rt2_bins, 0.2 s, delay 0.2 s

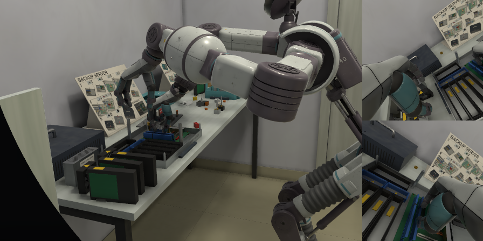R 640 202 847, 4 1 -100, 100 -9 4, 14, tips 21 35 152, 23 83 155, 9 55 93. L 588 458 1017, 1 0 -100, -100 1 -1, 63, tips 22 -17 153, 30 -99 154, 6 -100 154. Base. Camera -33 1528 1325, 38 -88 -29, -92 -39 -4

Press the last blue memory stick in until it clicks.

0 128 128 124 128 128 128 217 128 127 129 128 128 128 128 128 128 128 128 128 128 128 128 121 128 128 128 128 128 128 128 128 128 128 128 128
